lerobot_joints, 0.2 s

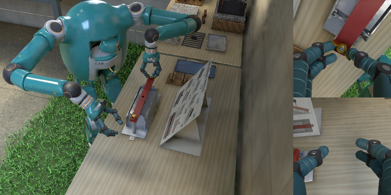R joints 76 68 -52 95 83 -42 92, 655 -173 180, 60 52 -61, 65 -76 0, 45, tips 0 -31 146, 12 30 146, -12 31 146. L joints 89 65 -57 130 -86 96 -22, 367 157 140, 2 1 -100, -28 -96 -1, 18, tips 0 18 146, 12 -19 147, -12 -16 146. Torso joints 448. Base. Camera 1399 -475 1066, -64 38 -67, 49 87 3
{"right_j1.pos": 76.1, "right_j2.pos": 68.1, "right_j3.pos": -51.7, "right_j4.pos": 95.0, "right_j5.pos": 83.2, "right_j6.pos": -41.8, "right_j7.pos": 92.4, "right_grip.pos": 35, "right_thumb_x.pos": 0.0, "right_thumb_y.pos": -31.4, "right_thumb_z.pos": 145.5, "right_index_x.pos": 11.5, "right_index_y.pos": 30.2, "right_index_z.pos": 146.3, "right_middle_x.pos": -11.5, "right_middle_y.pos": 30.6, "right_middle_z.pos": 146.4, "left_j1.pos": 88.6, "left_j2.pos": 65.2, "left_j3.pos": -57.2, "left_j4.pos": 129.8, "left_j5.pos": -86.0, "left_j6.pos": 96.2, "left_j7.pos": -21.8, "left_grip.pos": 14, "left_thumb_x.pos": 0.0, "left_thumb_y.pos": 17.8, "left_thumb_z.pos": 145.8, "left_index_x.pos": 11.5, "left_index_y.pos": -18.7, "left_index_z.pos": 146.9, "left_middle_x.pos": -11.5, "left_middle_y.pos": -16.3, "left_middle_z.pos": 146.5, "t1.pos": 448.2, "forward.pos": 0.0, "left.pos": 0.0, "turn_left.pos": 0.0}

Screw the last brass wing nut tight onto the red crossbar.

{"right_j1.pos": 76.1, "right_j2.pos": 68.1, "right_j3.pos": -51.7, "right_j4.pos": 94.9, "right_j5.pos": 83.2, "right_j6.pos": -41.8, "right_j7.pos": 92.3, "right_grip.pos": 35, "right_thumb_x.pos": 0.0, "right_thumb_y.pos": -31.7, "right_thumb_z.pos": 145.3, "right_index_x.pos": 11.5, "right_index_y.pos": 30.5, "right_index_z.pos": 146.3, "right_middle_x.pos": -11.5, "right_middle_y.pos": 30.4, "right_middle_z.pos": 146.4, "left_j1.pos": 88.0, "left_j2.pos": 65.2, "left_j3.pos": -56.6, "left_j4.pos": 129.5, "left_j5.pos": -85.9, "left_j6.pos": 96.5, "left_j7.pos": -37.6, "left_grip.pos": 13, "left_thumb_x.pos": 0.0, "left_thumb_y.pos": 17.6, "left_thumb_z.pos": 145.8, "left_index_x.pos": 11.5, "left_index_y.pos": -15.2, "left_index_z.pos": 146.1, "left_middle_x.pos": -11.5, "left_middle_y.pos": -16.6, "left_middle_z.pos": 146.7, "t1.pos": 448.2, "forward.pos": 0.1, "left.pos": -0.1, "turn_left.pos": 0.0}
